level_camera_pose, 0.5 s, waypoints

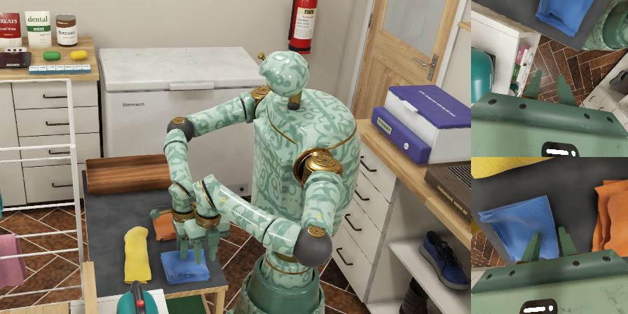R -73 1112 1315, 2 99 -11, -29 11 95, 36. L 0 962 1119, 0 100 0, 90 0 44, 31. Base. Camera 1132, 4 50 87, 100 -8 0
R482778579502599489471511595036 L500741530500600500590500544031 B500500500

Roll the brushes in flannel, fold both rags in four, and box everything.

R482780579
